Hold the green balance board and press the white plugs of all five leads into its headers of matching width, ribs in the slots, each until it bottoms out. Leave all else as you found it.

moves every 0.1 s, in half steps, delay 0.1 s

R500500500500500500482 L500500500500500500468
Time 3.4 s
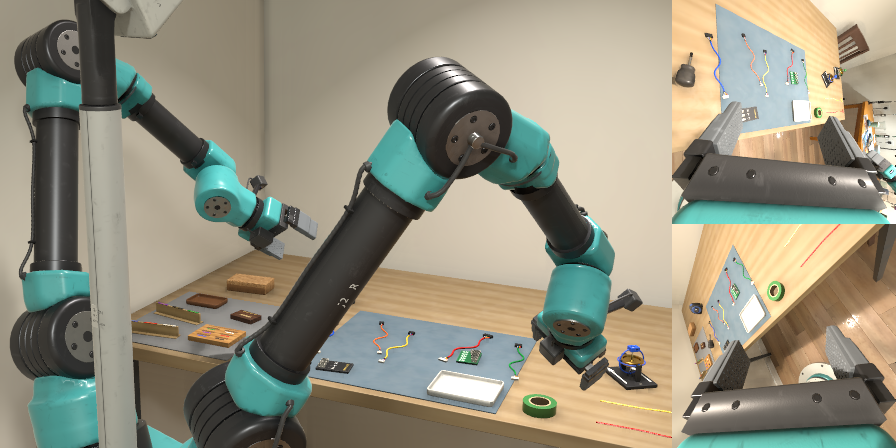C514 R593635569516570570559550436094 L483618670575556536566445448094

R497506512500504500500 L503504507504502498500
R495512533499510498500 L509510516510504498500
R492520558498514496500 L515516529515506495500
R490528576498520496500 L519520538524506494500
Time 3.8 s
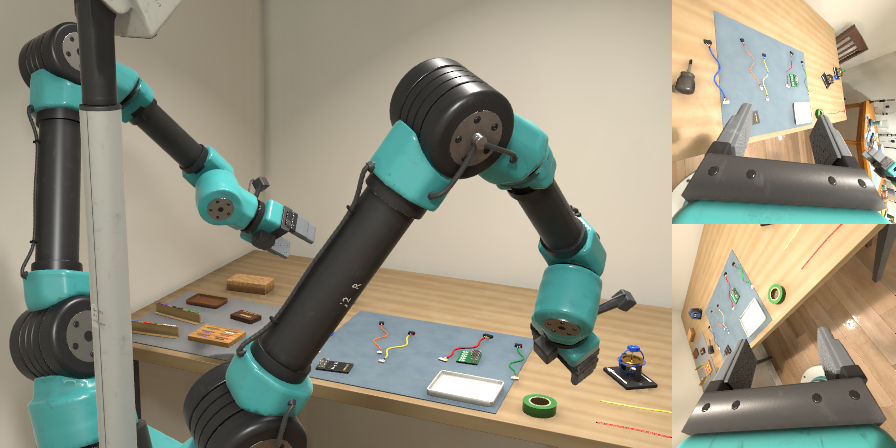C514 R592636574521570569556549433076 L484619673576553537564447444067

R487530584496524495500 L520522541529506492500
R487530586494524496500 L520522541532502493500
R488530588492524497500 L518520540532498493500
R488532593491524500500 L518520540532496493500
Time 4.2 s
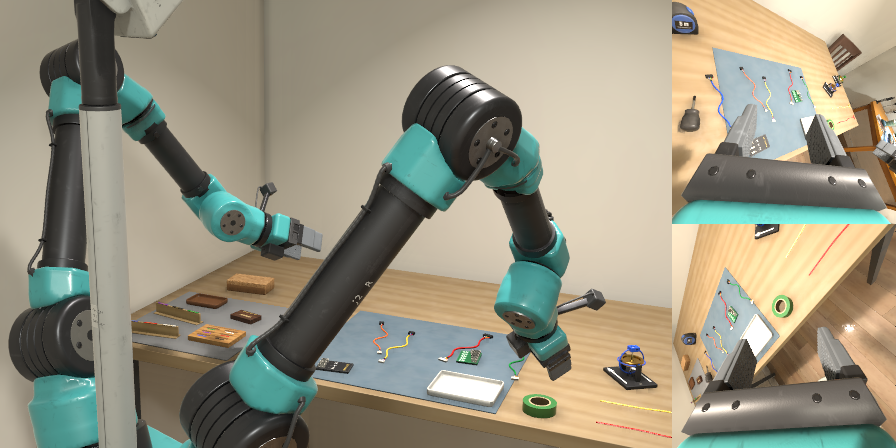C514 R590643593534571561545545423076 L489624681580540545559458432062

R486532598487526501500 L518522540534496494500
R486534598484526503500 L518522540535494496500
R482536599484526503500 L516520541535490496500
R483536597484526503500 L516518537533490496500
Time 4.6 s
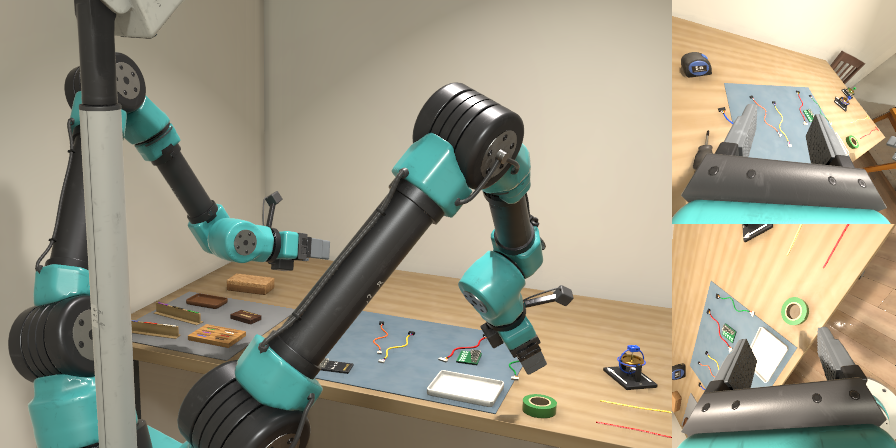C514 R586651614545577545528536411076 L493629691579524556561474425062

R481536598482526504500 L516518537533490496500
R483534597483526505500 L515518535533488496500
R482536599483526505500 L515520535533488496500
R481536598483524505500 L515518535533488496500
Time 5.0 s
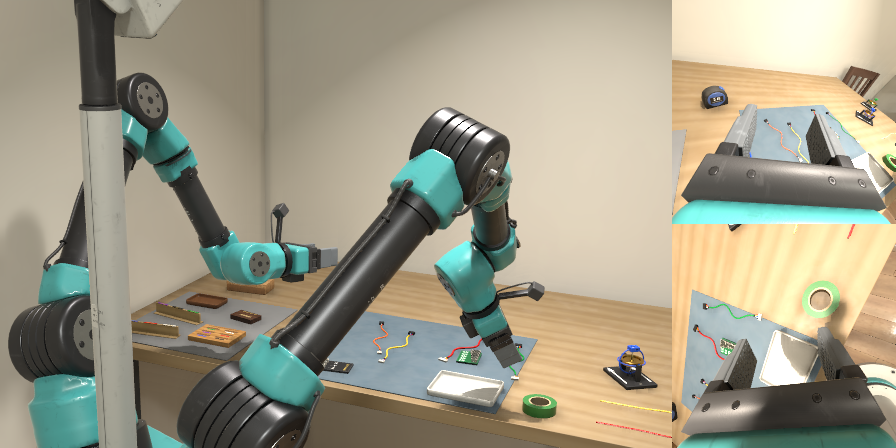C514 R582659636549584524508524403076 L497633698574507566567492426062

R481536598483524505500 L514516533533488496500
R482534599485526505500 L513516529530488498500
R481534598485524505500 L510514524525490498500
R482534595487522506500 L508508518519492498500
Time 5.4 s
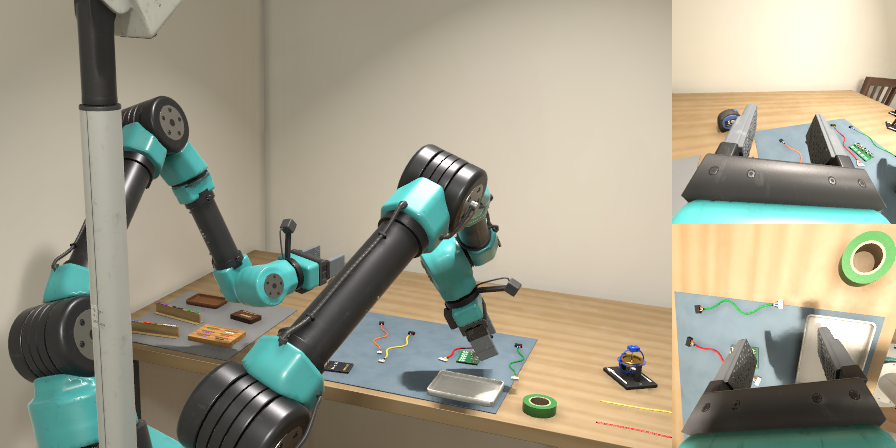C514 R578667657549587503488511401076 L499636706568489572573507432062

R481534596487520506500 L506506513513494499500
R484528579491516504500 L502502506506496499500
R487524565494514502500 L501502502
R494514546498510501500
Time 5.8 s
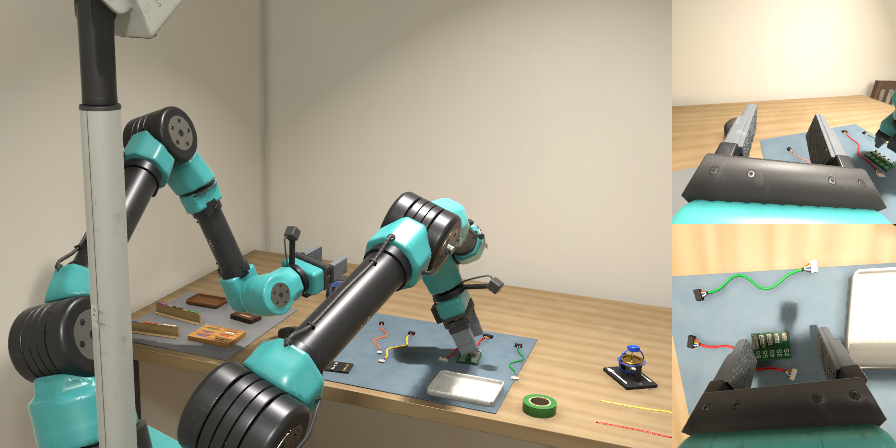C514 R574674676544589488473501404076 L500637708565482574576512436062

R496510530500504500500
R499504513500502500500
hold
hold
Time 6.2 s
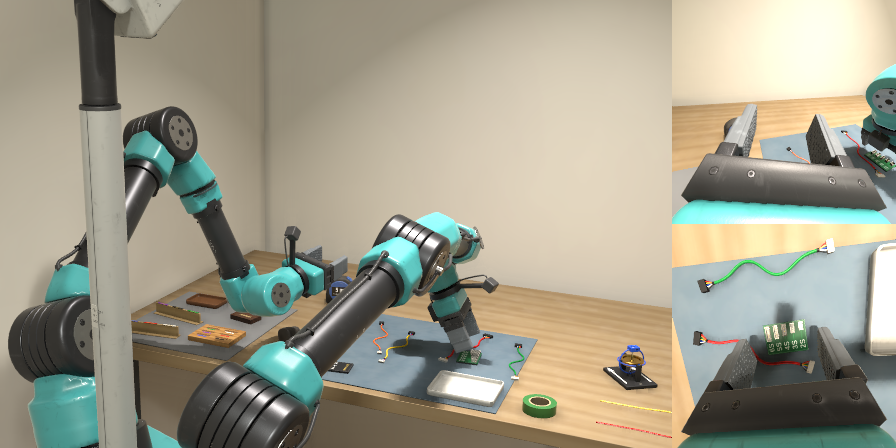C514 R573676682543589486469500405076 L501637708565482574576512436062

hold
R506508498
R511516495
R515524495
R517528495502500499500
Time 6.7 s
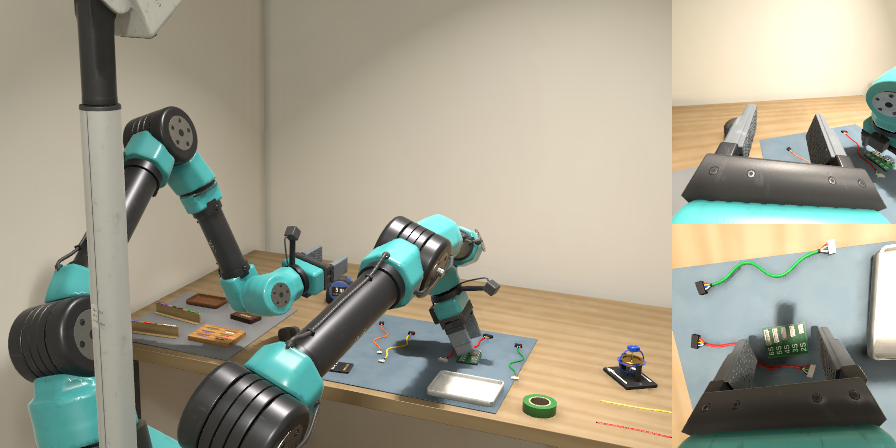C514 R574677681543589486469500405076 L501637708565482574576512436062

R514526496
R507516497
R504508498
hold
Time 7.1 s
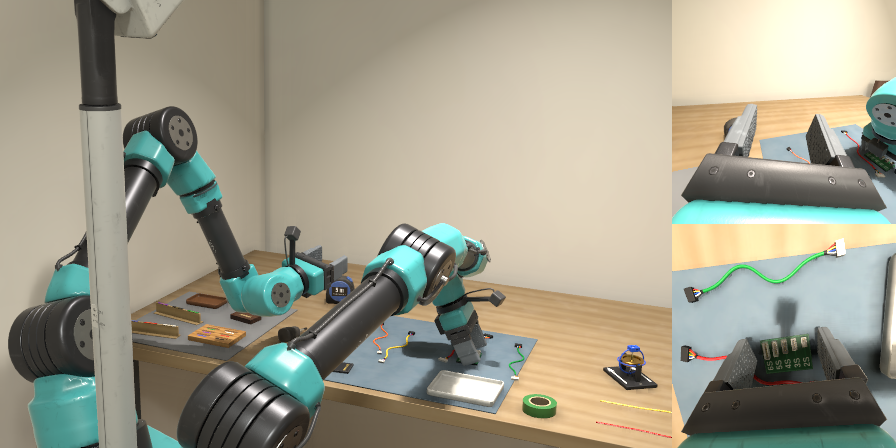C514 R577682680543589486469500405076 L501637708565482574576512436062

R502502499500500500460
R502502499500500500460
R500502500500500500460
R501502502500500500460
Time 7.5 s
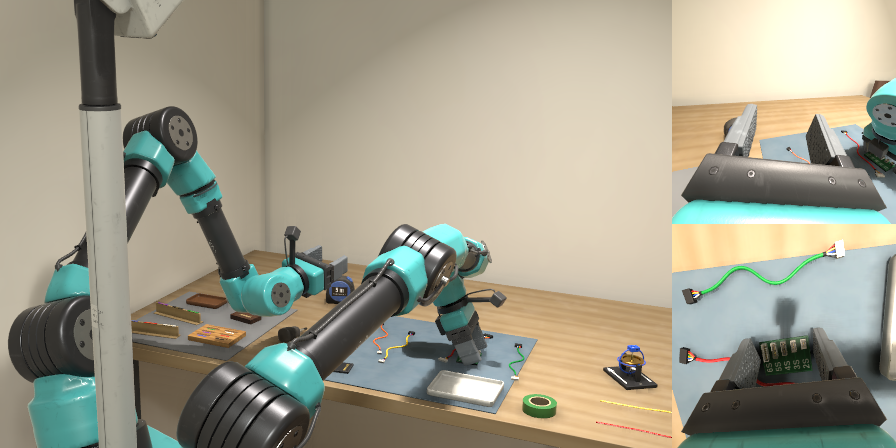C514 R577683680543589486469500405062 L501637708565482574576512436062

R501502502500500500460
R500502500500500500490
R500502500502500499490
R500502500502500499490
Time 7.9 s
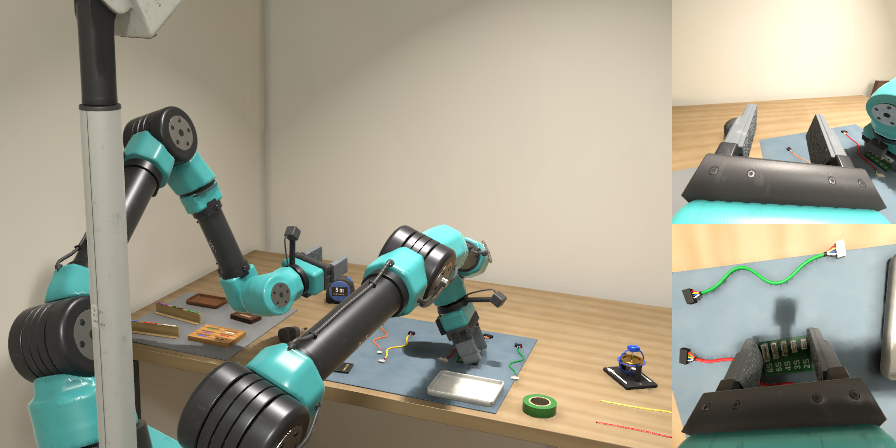C514 R577683680543589486469500405059 L500637708565482574576512436062

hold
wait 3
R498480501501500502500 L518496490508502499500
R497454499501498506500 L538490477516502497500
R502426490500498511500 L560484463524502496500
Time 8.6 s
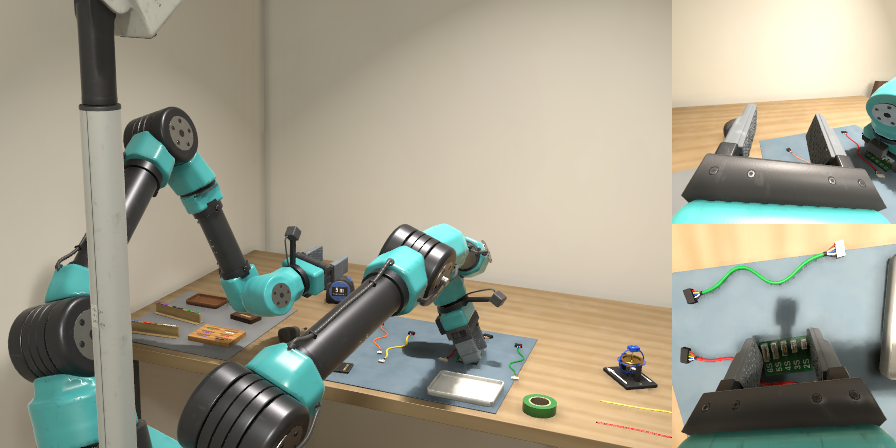C514 R577681680543589486469500405059 L502637707566480573575513436062

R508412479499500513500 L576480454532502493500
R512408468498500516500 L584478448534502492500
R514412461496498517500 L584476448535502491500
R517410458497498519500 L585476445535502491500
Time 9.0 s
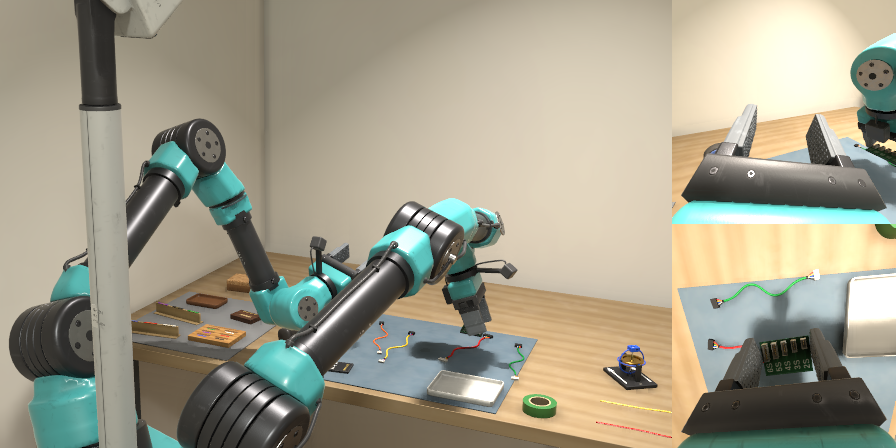C514 R578663676534593486470497405059 L517633698565462566575524439062

R514412457499500518500 L583478446535500491500
R516412456499500518500 L585476445535500491500
R516412456501498517500 L585476445535500491500
R517414458501496517500 L583478446534498492500
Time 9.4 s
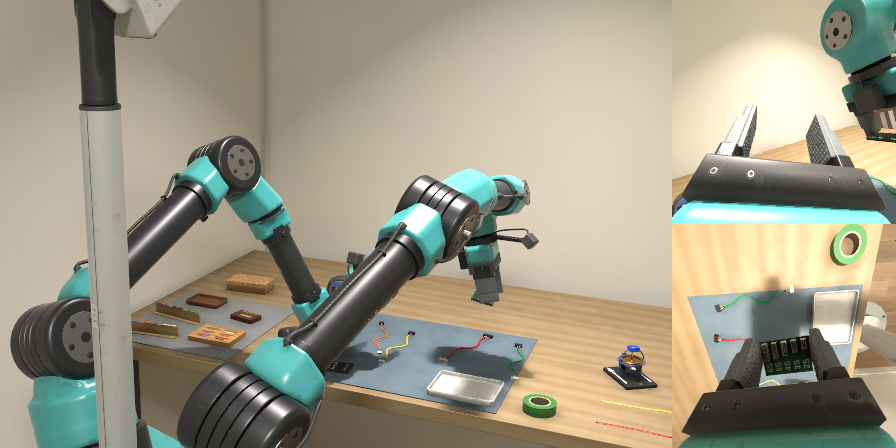C514 R582643667521597485471492405059 L537627685562442552577534446062

R518412455503496516500 L586478443533498490500
R518414455503498516500 L586478443535498489500
R517414458505498515500 L585478444535498489500
R514422463504498514500 L585478445533496490500
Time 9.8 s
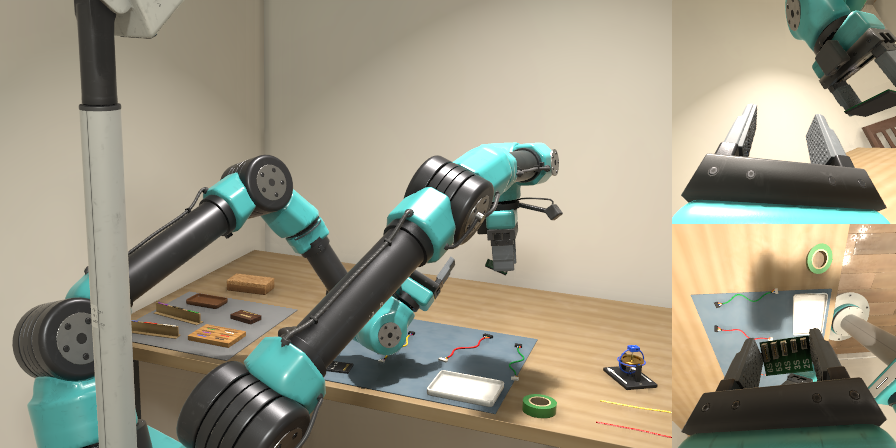C514 R585624657509599488475490404059 L556622673557426536581541458062

R513434466505498511500 L585478444531496491500
R509452476504498509500 L576482449529498492500
R506466484503498507500 L566484456525498493500
R503484492 L548488470518498496500
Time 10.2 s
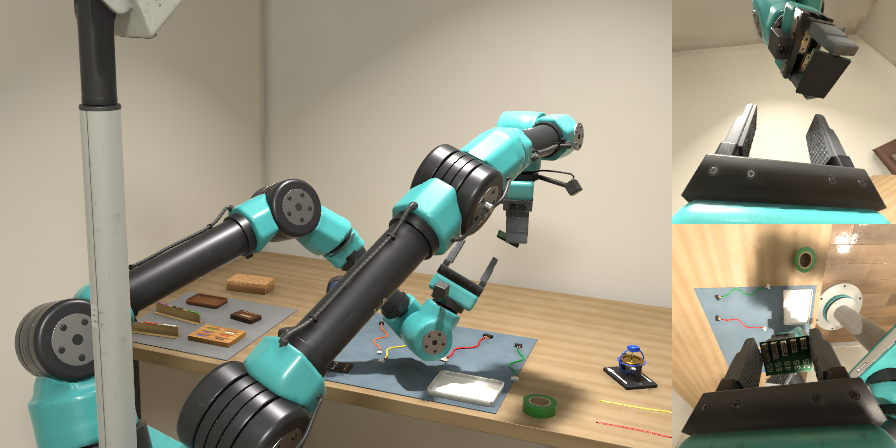C514 R588609650501600491477492403059 L574618661550415517585543470062

L534492479513498499500
R500500500 L516498491
L505498496502500499500
hold
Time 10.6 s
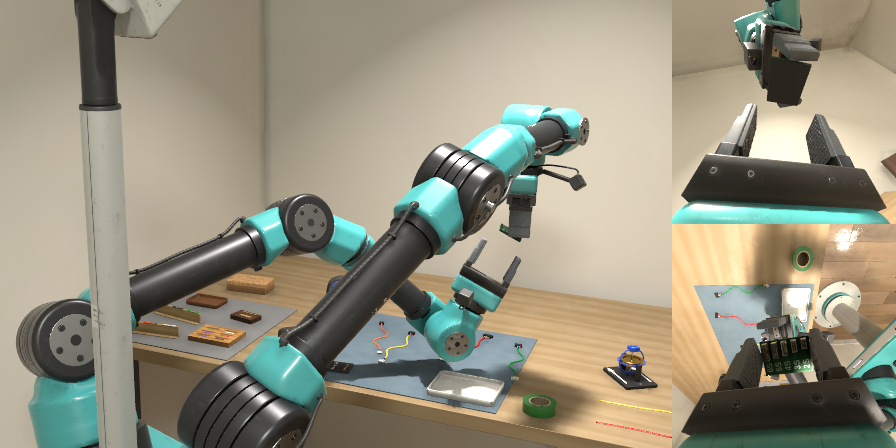C514 R589607649499600492478492403059 L582616656548413509586544476062

hold
L504490498
L508476499
L514462496
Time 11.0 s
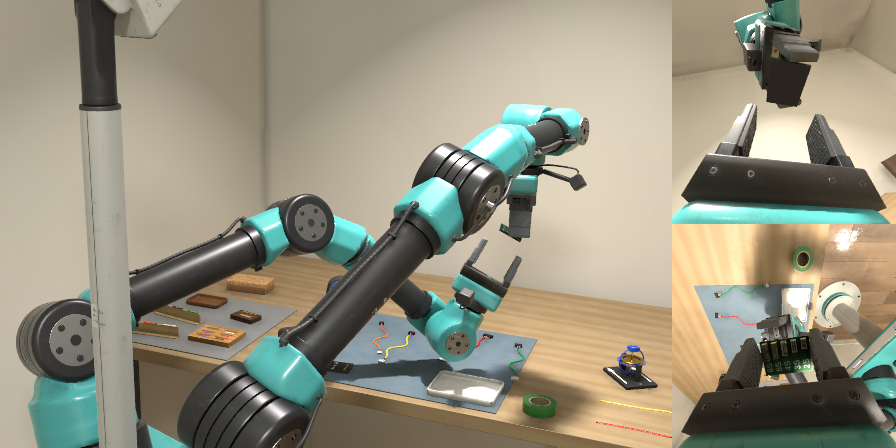C514 R589607649499600492478492403059 L582615656547412509587544476062

L518456496501500502500
L515466500
L510480502
L504490500
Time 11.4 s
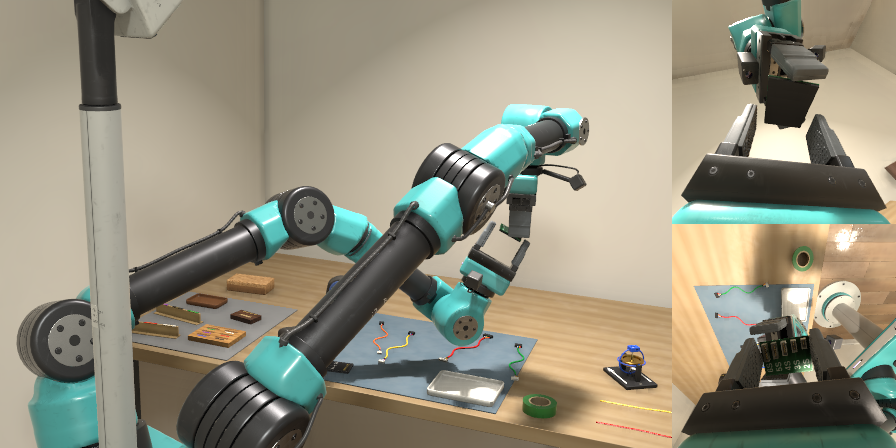C514 R589607649499600492478492403059 L586607655548413509586545477062

L502496499
hold
L500500500500500500460
L500500500500500500460
L500500500500500500460
hold
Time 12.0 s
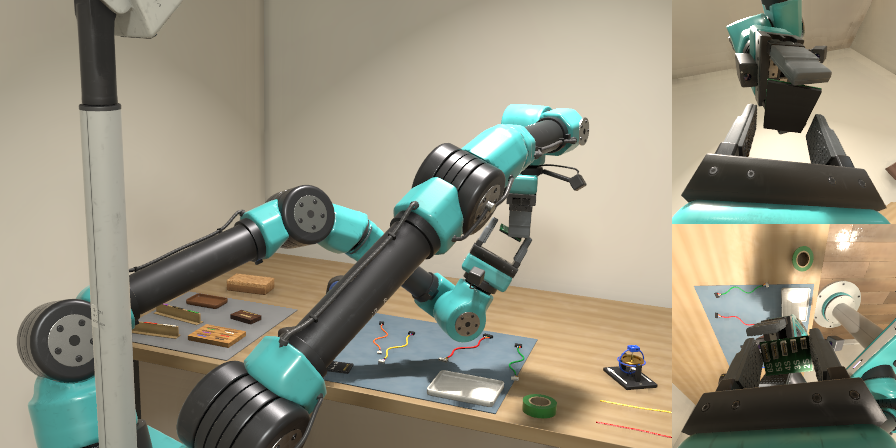C514 R589607649499600492478492403059 L586605655548413509586545476062

L500500500500500500460
L500500500500500500460
L500500500500500500490
L500500500500500500490
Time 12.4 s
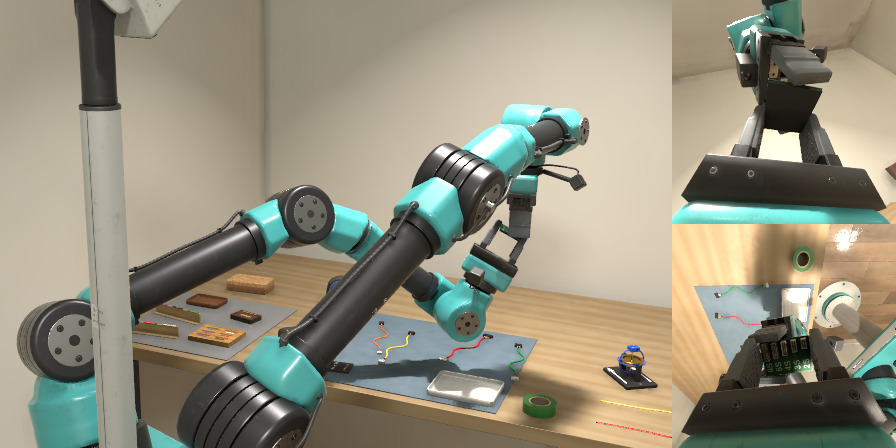C514 R589607649499600492478492403059 L586605655548413509586545476044

L500500500500500500490
hold
hold
hold
hold
R498500501500500500515
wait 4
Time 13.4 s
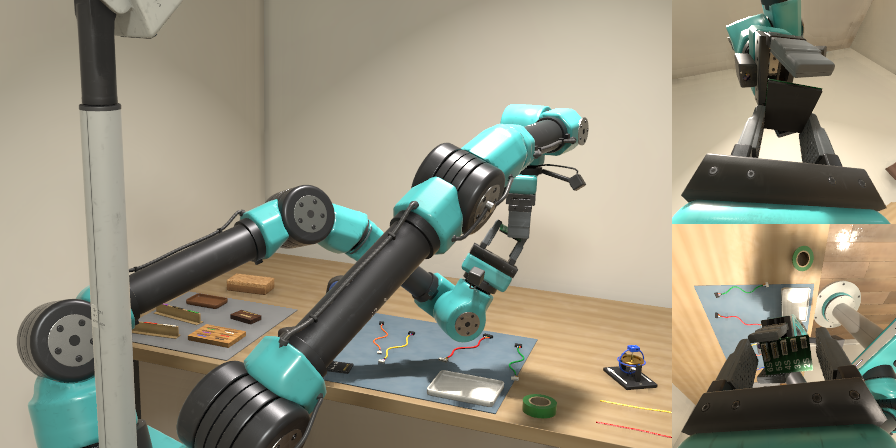C514 R588607649499600492478492403074 L586605655548413509586545476044

hold
R500494500
R501482502
R501470502
R502458504
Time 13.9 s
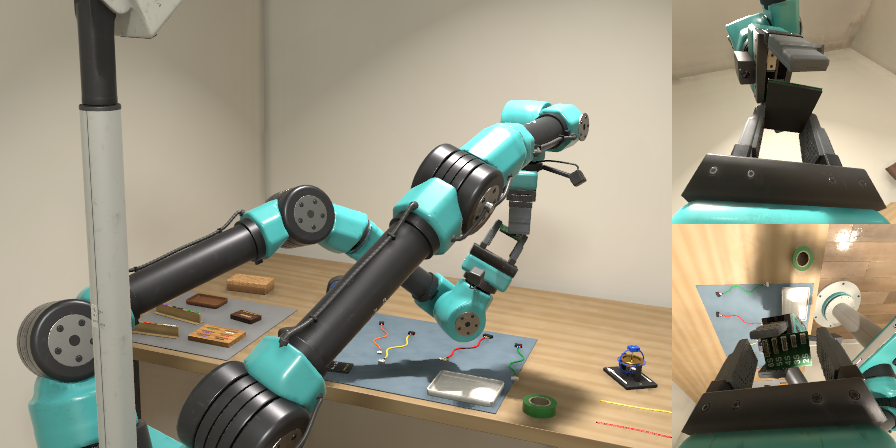C514 R588604649499600492477492403074 L586605655548413509586545476044

R502462504 L493504499496502502500
R499482503 L481514497491506504500
R500496500500500500460 L465522495483510507500
R500500500 L451530493478514510500
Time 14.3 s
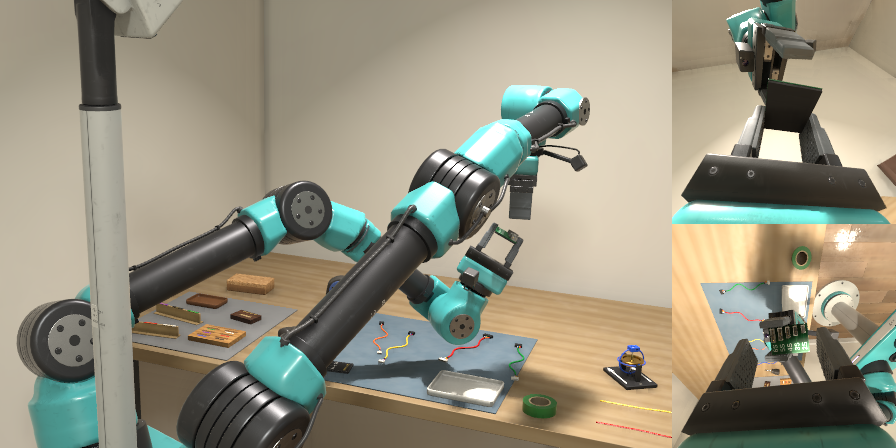C514 R588598650499600492477492403074 L583608655550414512584546471044

R492522508498492501500 L445534489474516511500
R479558527497478503500 L443538490470518511500
R469584540498468505500 L443536490470516511500
R466590541498466505500 L445536489472516512500
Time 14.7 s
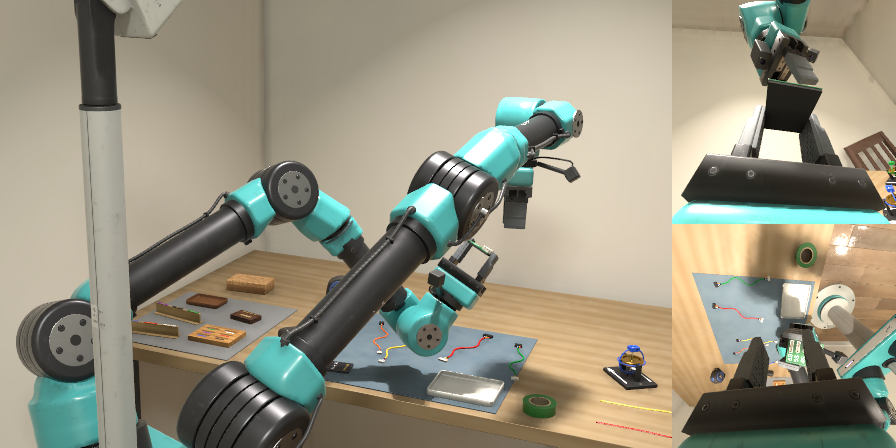C514 R585607654498600490489490401039 L571615653560423522576544452044

R466590541500466504500 L445536489471516513500
R466590543502464504500 L443538490471516513500
R466590543503464503500 L442538488470516511500
R466590543503466501500 L445538489470514511500
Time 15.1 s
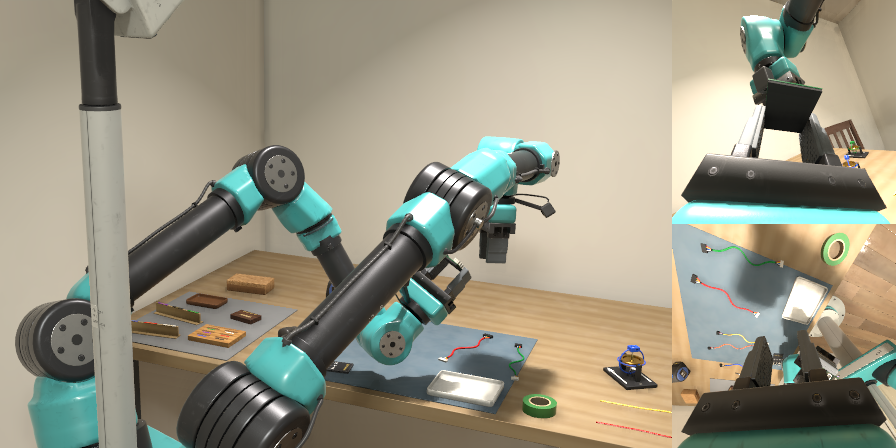C514 R578627663498599490516490402034 L558623650570435530564538434044

R466590541503466501500 L447536488471514513500
R466590543505466502500 L445538489471514513500
R470588541507466501500 L447536488471514513500
R469590540507466501500 L447536488471512513500
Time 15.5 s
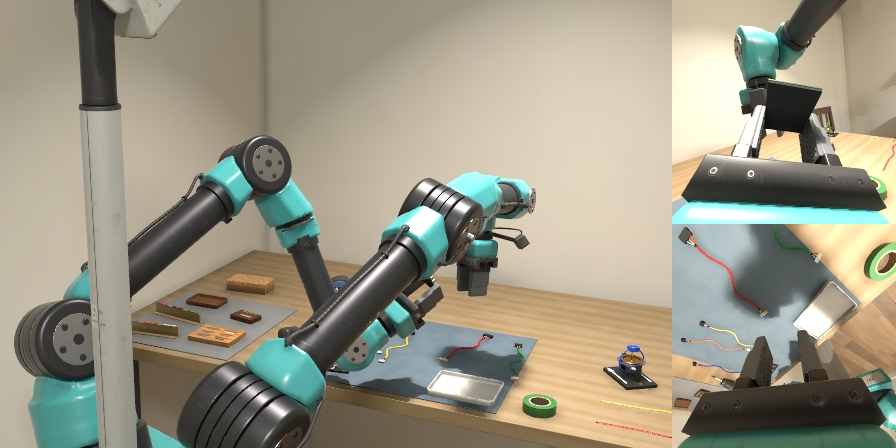C514 R570647672499600492542493409034 L546632647579450536553527420044

R471592539507466501500 L445536489470512511500
R472594536507466501500 L446536486468512512500
R478592529506468499500 L449536487471512513500
R486584519506472499500 L454532489474510511500
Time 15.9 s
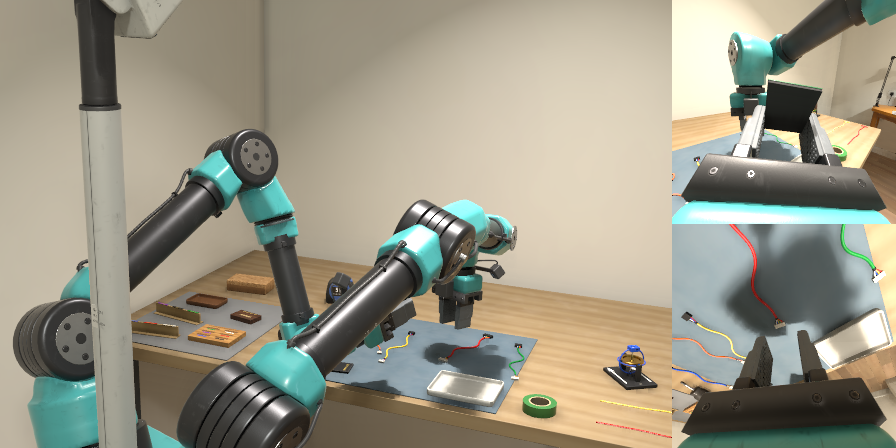C514 R564668680499600496564498423034 L534640644586466538544511411044

R495568509504478500500 L465524494480508509500
R499550503504484500500 L475518493485506506500
R500530500502490499500 L485510496491502504500
R502514499 L493504499
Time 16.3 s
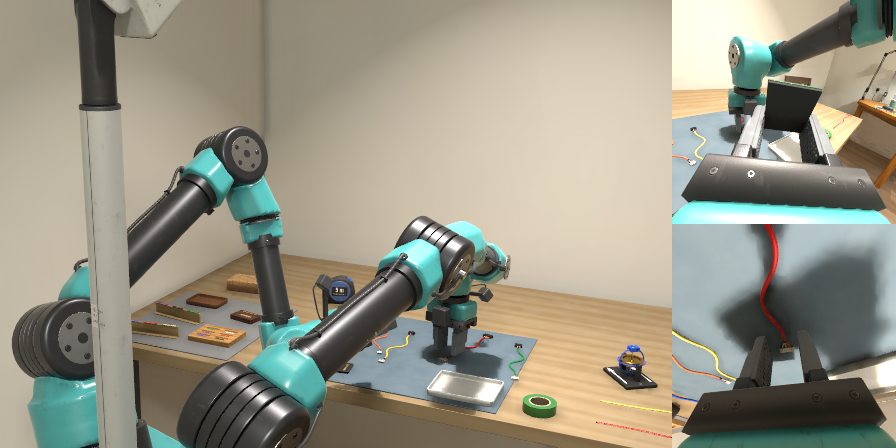C514 R563681682499600499575500434034 L527645643590477537538501408044

hold
hold
hold
R498508501501502502500
R498516501501504502500
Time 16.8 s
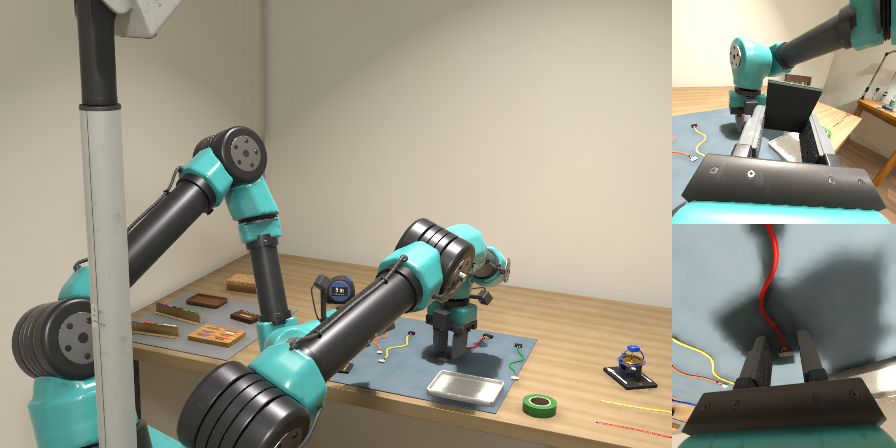C514 R563682682499600499576500435034 L526645643590478537538500408044

R500516500
R501508502
hold
hold
R500500500502498499500
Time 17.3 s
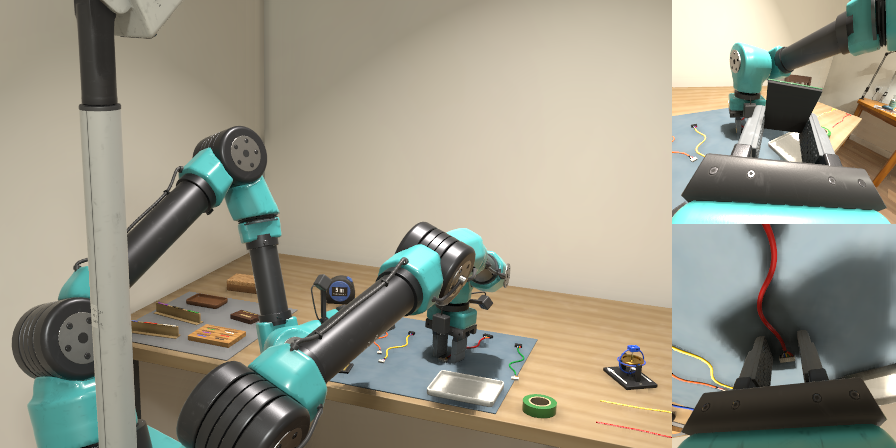C514 R563685682499600499574500433034 L526645643590478537538500408044

R500496500
R500498500500498500500
hold
R500502500
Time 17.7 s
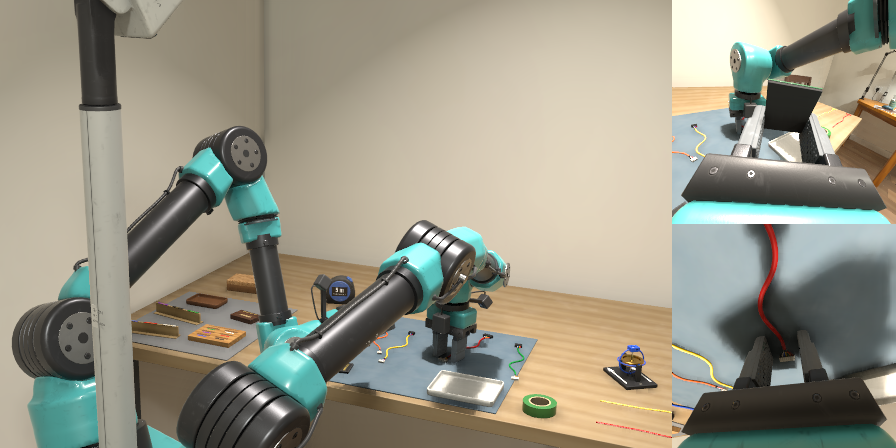C514 R563684682499600500575500434034 L526645643590478537538500408044

R500500500500500500466
hold
R500500500
hold
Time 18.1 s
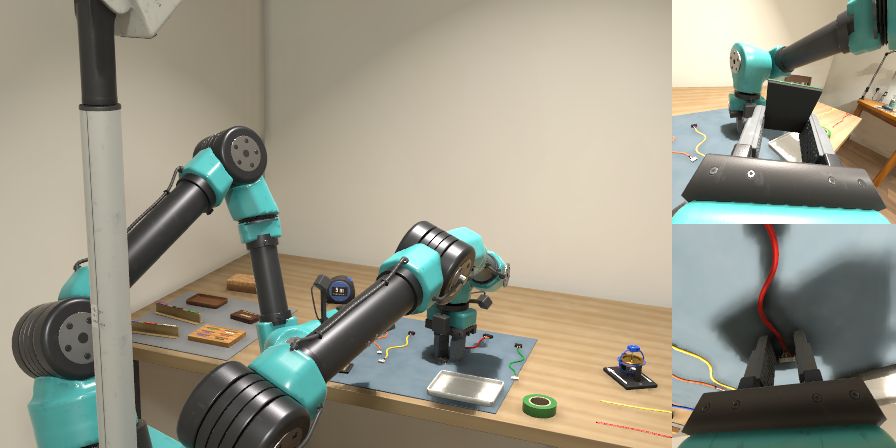C514 R563685682499600500575500434022 L526645643590478537538500408044

hold
hold
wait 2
R499478498
R498450494502502499500
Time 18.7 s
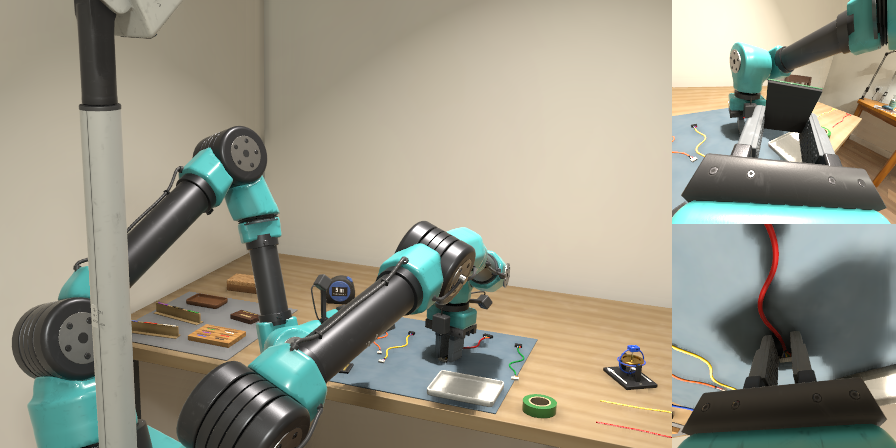C514 R563684682499600499575500434019 L526645643590478537538500408044

R496420491501504497500
R494404485501506497500
R487396475505508496500
R481404462506514493500
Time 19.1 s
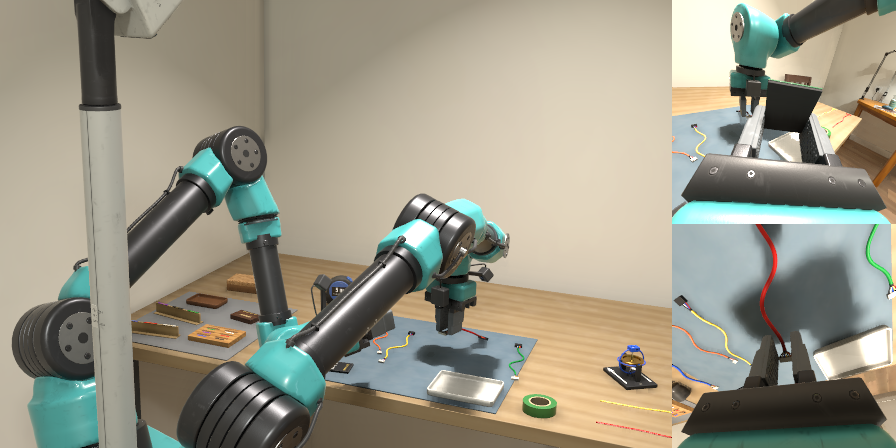C514 R562666679501600501573500432019 L526645643590478537538500408044

R474416446508520488500
R467432434511526484500
R463442425513530484500
R461454421513530484500
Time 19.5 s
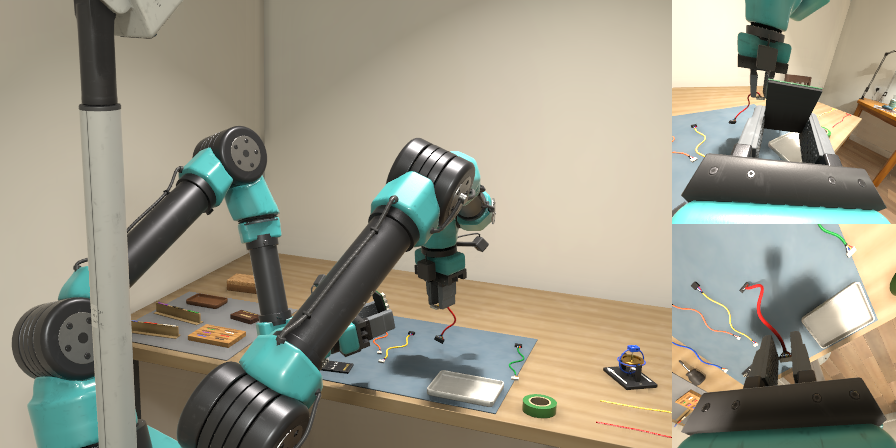C514 R555648667513599508560499420019 L526645643590478537538500408044

R456458419512530482500
R453466422510528483500
R445482434508520488500
R442502451504512494500
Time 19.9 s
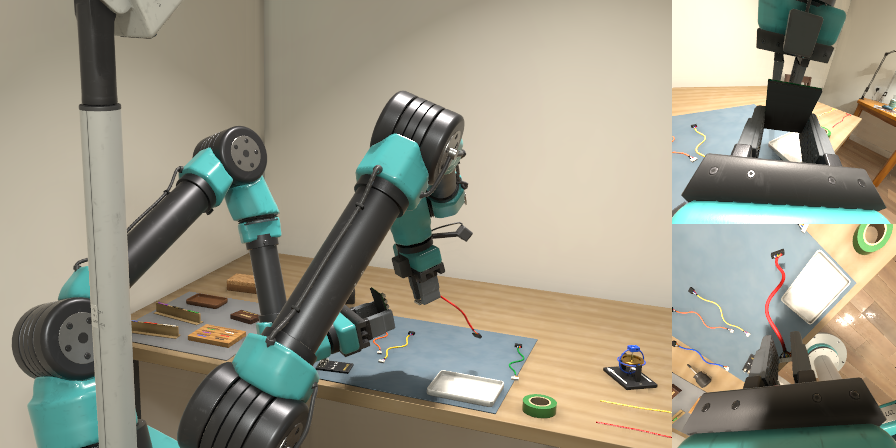C514 R545640650528595513542501409019 L526645643590478537538500408044

R451512469501506497500
R464512483
R480508494
R495504498
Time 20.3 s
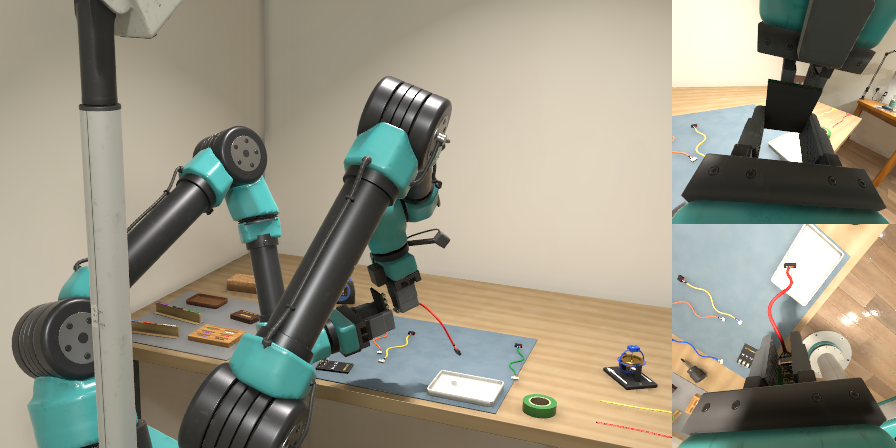C514 R536642644530594514539501408019 L526645643590478537538500408044

hold
hold
hold
hold
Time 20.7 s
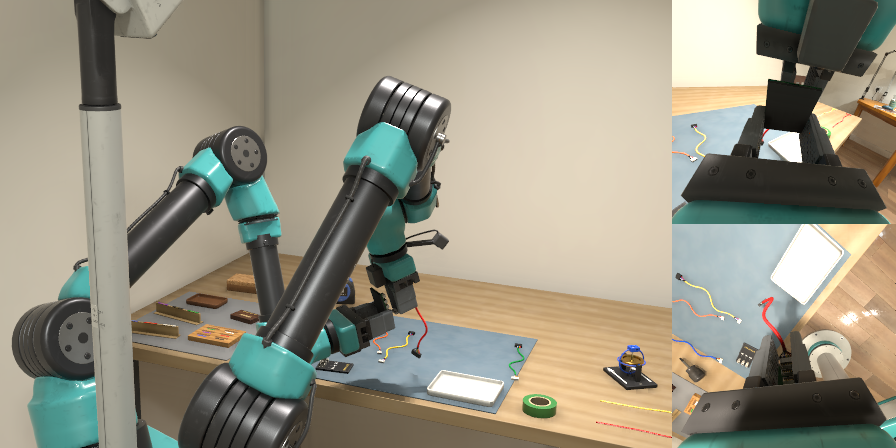C514 R535642644530594514539501408019 L526645643590478537538500408044

hold
hold
hold
hold
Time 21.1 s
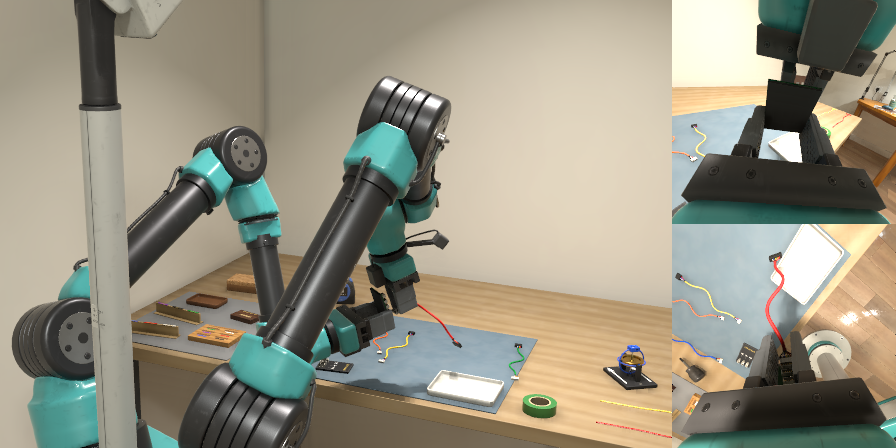C514 R536642644530594514539501408019 L526645643590478537538500408044

hold
hold
hold
hold
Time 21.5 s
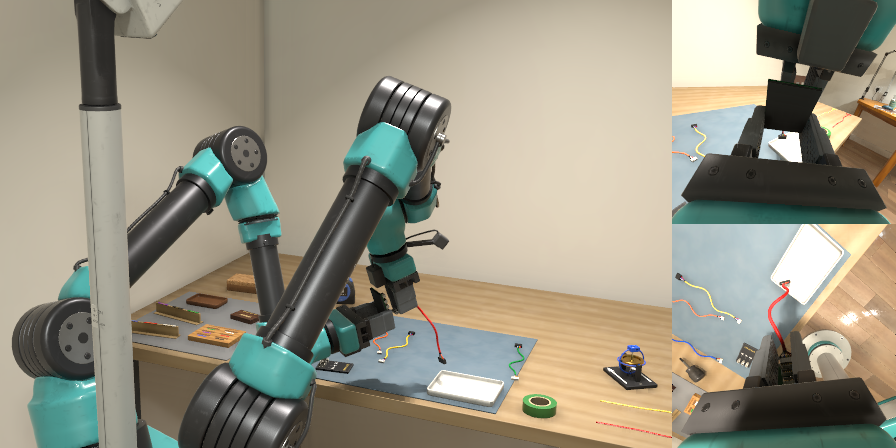C514 R536642644530594514539501408019 L526645643590478537538500408044

R496502502502500495500
R492504501503500492500
R491504500501500493500
R492504497
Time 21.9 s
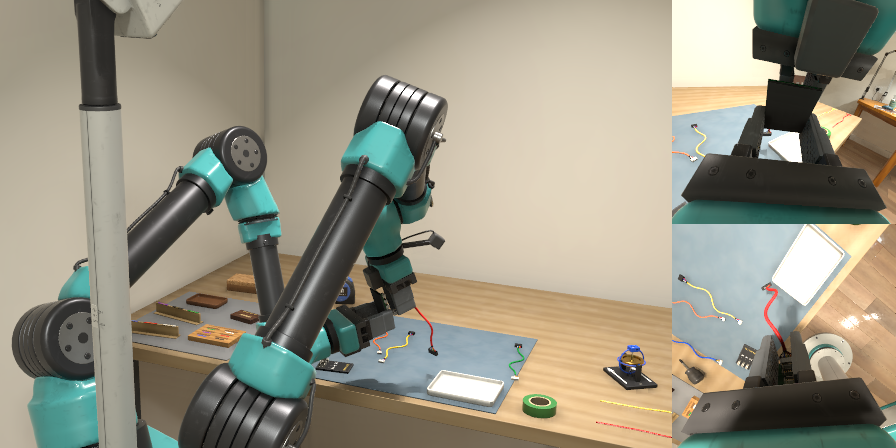C514 R534643644533593515539501408019 L526645643590478537538500408044

R491504495
R489506496
R487506495
R484508494
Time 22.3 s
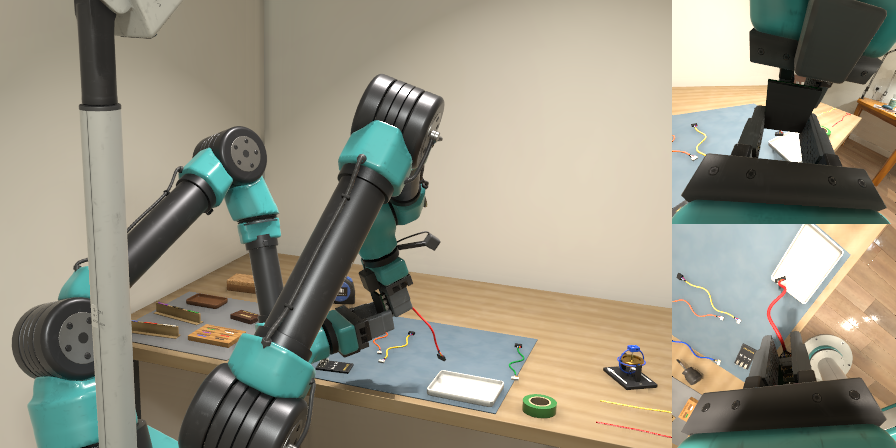C514 R533643643535592515539501408019 L526645642590478537538500408044

R482510493
R479510492 L508496503499500498500
hold
R485508496
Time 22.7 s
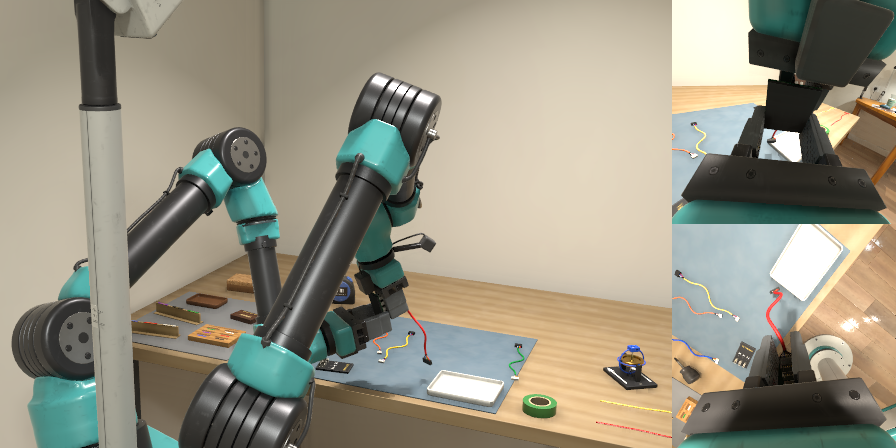C514 R531644642535592515539500408019 L525646642590477536537500407044

hold
hold
hold
R498504501
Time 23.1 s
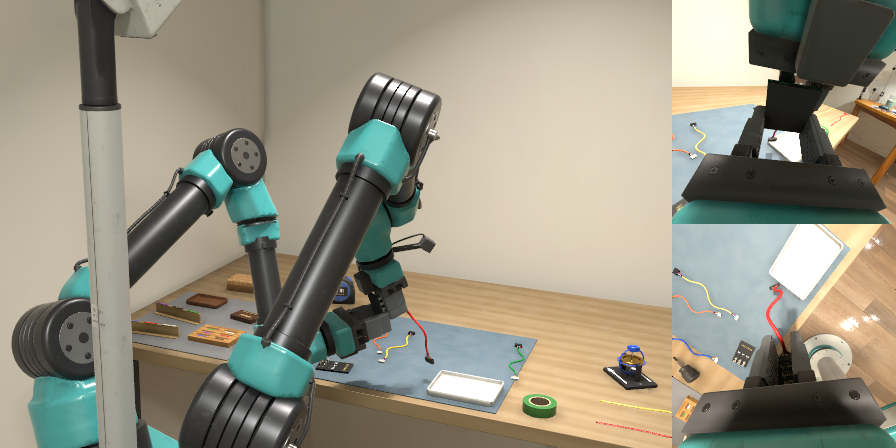C514 R531644642535592515539500408019 L525646642590477536537500407044

R504500505
R509498505
R509498505500500500517
hold
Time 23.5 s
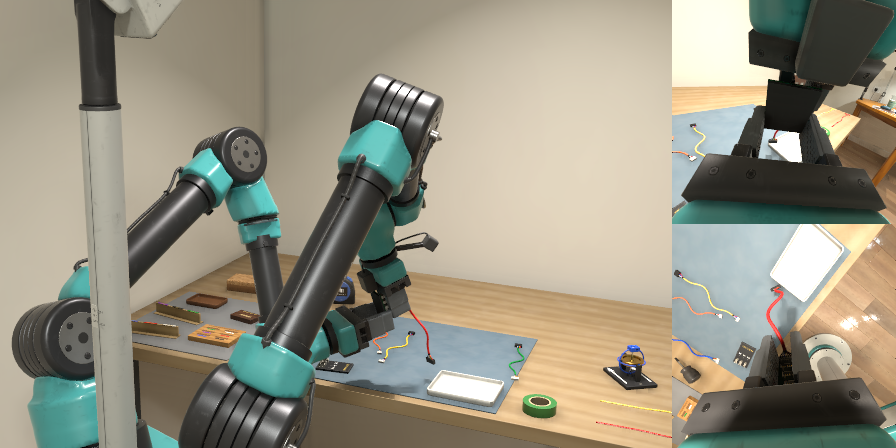C514 R532643643534593515539500408019 L526645643590477537538500407044

R503500501
hold
hold
hold
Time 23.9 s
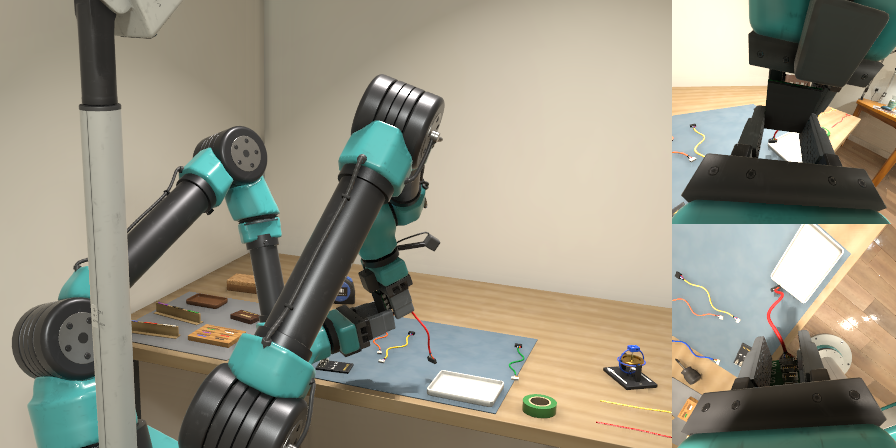C514 R533643643534593515539500408036 L526645643590478537538500408044

R503498501497500503500
R505498502496500506500
hold
hold
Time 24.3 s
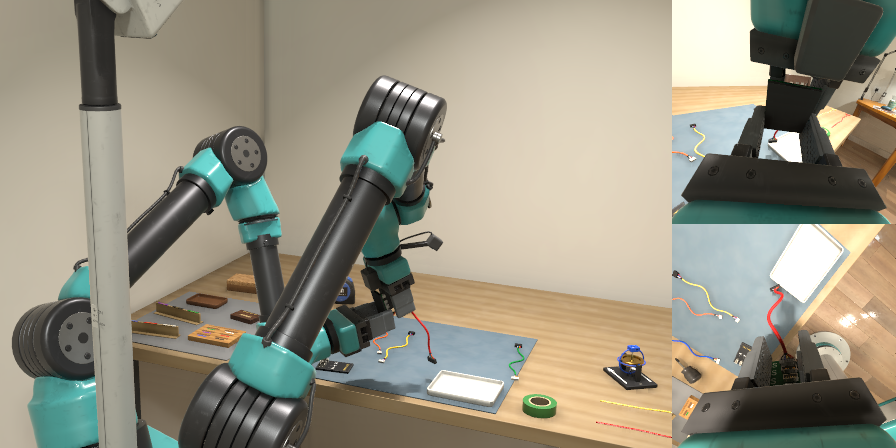C514 R534643643532594513539500408036 L526645643590478537538500408044

hold
R500500500500498500478
hold
hold
hold
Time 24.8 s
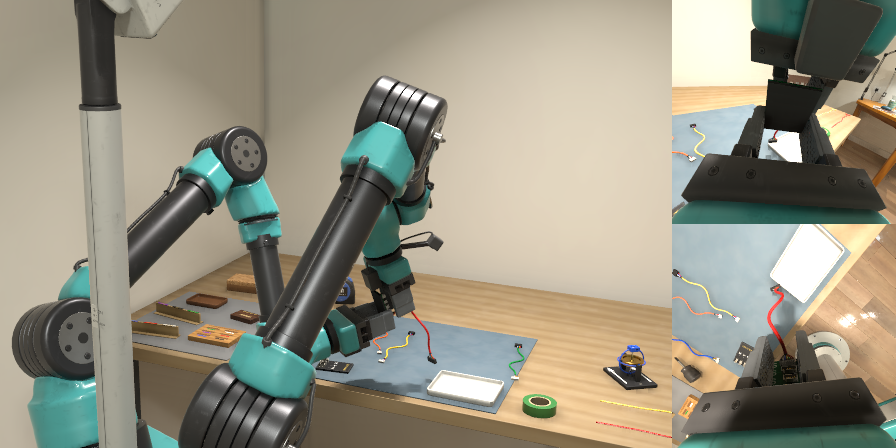C514 R534643643532594513540500408026 L526645643590478537538500408044

hold
hold
R497502499
R495504498
R489504496
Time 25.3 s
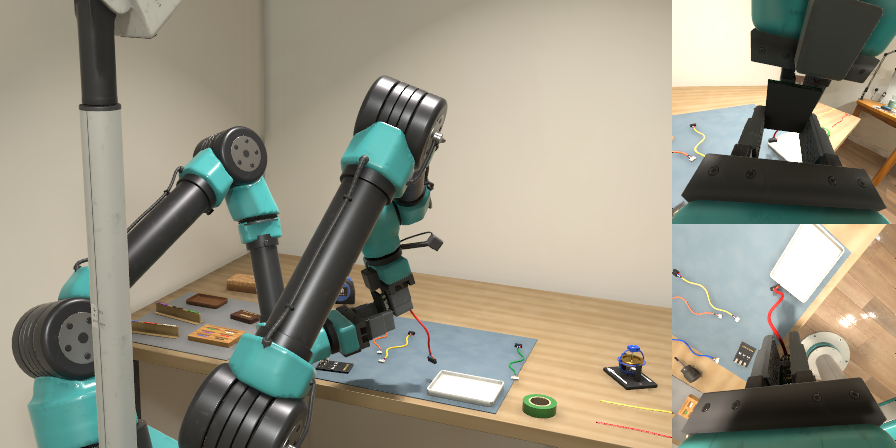C514 R533643643532594514540500408016 L526645642590478537538500408044

R487506495498502501500
R487506495498502501497
R484508494
hold
